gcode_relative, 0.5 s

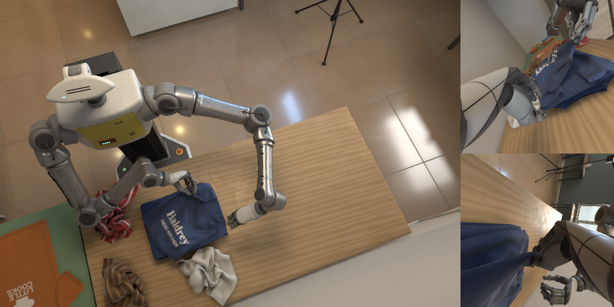R 394 210 966, 68 29 -67, -55 81 -22, 0, tips 17 41 135, 24 55 136, 7 53 136, -11 51 132. L 575 365 952, 2 -26 -97, -8 96 -26, 30, tips 15 -28 134, 25 -74 135, 6 -74 135, -11 -75 132. Base. Camera 773 261 2459, -31 11 -94, 33 94 0

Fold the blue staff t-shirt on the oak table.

T2 G91 G1 X5.2 Y-39.4 Z-21.8 A-14.5 B-1.1 C-3.5 S29.8
